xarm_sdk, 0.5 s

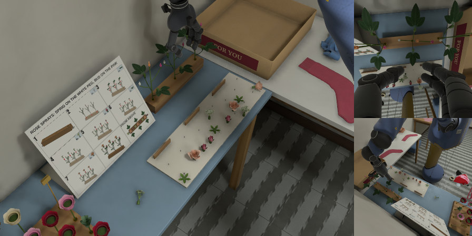R 334 -1041 257, -11 4 -99, -91 -40 8, 42, tips 0 -33 177, 15 32 178, -15 32 178. Base. Camera 730 -60 1183, -22 -58 -78, -94 35 0
arm.set_servo_cartesian([333.7, -1041.0, 257.3, 175.3, 4.6, -66.8])
arm.set_gripper_position(237)
arm.move_thumb(0.0, -33.2, 176.6)
arm.move_index(15.2, 31.7, 178.3)
arm.move_middle(-15.2, 31.7, 178.0)
base.move(0.0, 0.0, 0.0)

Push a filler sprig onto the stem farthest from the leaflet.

arm.set_servo_cartesian([320.3, -962.1, 166.1, 174.1, 8.1, -80.3])
arm.set_gripper_position(235)
arm.move_thumb(0.0, -33.1, 176.6)
arm.move_index(15.2, 32.4, 178.4)
arm.move_middle(-15.2, 31.9, 177.9)
base.move(0.0, 0.1, 0.0)
